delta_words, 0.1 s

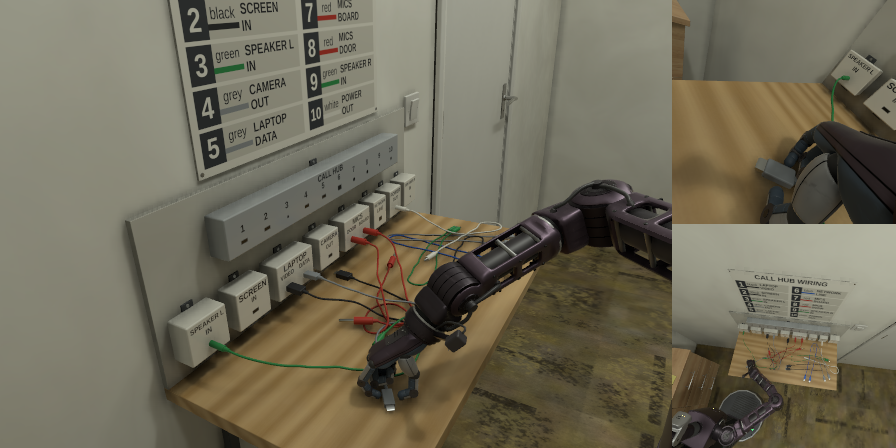R 55 562 611, -2 98 -18, -100 -1 8, 14, tips 15 21 91, 14 58 92, 6 37 55, -8 34 49, -18 35 44. Base. Camera 1422, -2 40 92, 100 5 0

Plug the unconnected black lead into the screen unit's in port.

R up 1 close 1t499500500i500501500m500500505r500499505l501498504 B500500500
